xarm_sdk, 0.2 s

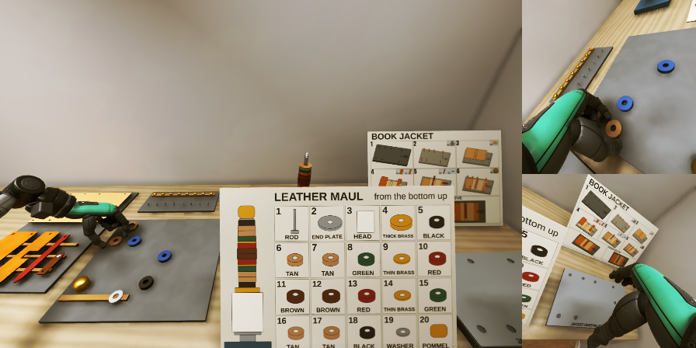R 379 -425 251, 0 0 -100, 97 -26 0, 96, tips 15 -12 123, 21 106 124, 4 106 125, -13 107 122, -28 104 102. L 537 458 27, -12 -13 -98, -80 60 2, 24, tips 15 -20 124, 15 -74 126, 6 -43 74, -10 -40 66, -21 -39 60. Base. Camera 158 6 464, 87 6 -49, 7 -100 -1
right.set_servo_cartesian([378.7, -425.1, 251.3, -179.7, 0.0, 74.9])
right.set_gripper_position(850)
right.move_thumb(15.0, -12.0, 123.1)
right.move_index(21.1, 105.6, 124.2)
right.move_middle(3.9, 106.3, 125.3)
right.move_ring(-12.5, 106.7, 121.6)
right.move_little(-28.1, 104.4, 102.2)
left.set_servo_cartesian([536.8, 457.5, 26.8, 178.9, -10.0, -126.8])
left.set_gripper_position(209)
left.move_thumb(14.8, -20.0, 124.4)
left.move_index(15.2, -74.2, 125.7)
left.move_middle(6.2, -43.1, 73.8)
left.move_ring(-9.7, -39.9, 66.2)
left.move_little(-21.5, -39.2, 59.5)
base.move(0.0, 0.0, 0.0)

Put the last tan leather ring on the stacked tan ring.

right.set_servo_cartesian([378.9, -425.3, 251.2, -179.7, 0.0, 74.9])
left.set_servo_cartesian([537.0, 457.5, 23.0, 178.9, -10.0, -126.8])
left.set_gripper_position(206)
left.move_thumb(15.0, -20.5, 124.4)
left.move_index(15.1, -74.0, 125.6)
left.move_middle(6.2, -43.2, 74.0)
left.move_ring(-9.7, -39.9, 65.5)
left.move_little(-21.3, -39.0, 59.1)
